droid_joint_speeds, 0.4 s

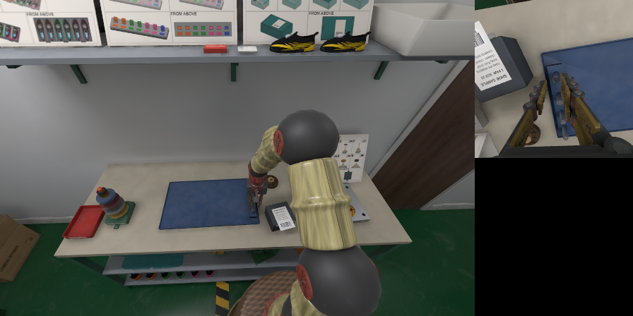R joints 8 12 36 103 -1 29 13, 506 -66 107, -1 -1 -100, 35 94 -1, 27. Torso joints 257. Base. Camera 55 168 950, 67 -21 -71, -30 -95 0

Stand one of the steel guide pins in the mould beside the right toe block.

[-0.02, 0.03, 0.02, -0.01, 0.00, -0.04, 0.02, 0.80, 0.000, 0.000, 0.000, 0.000]
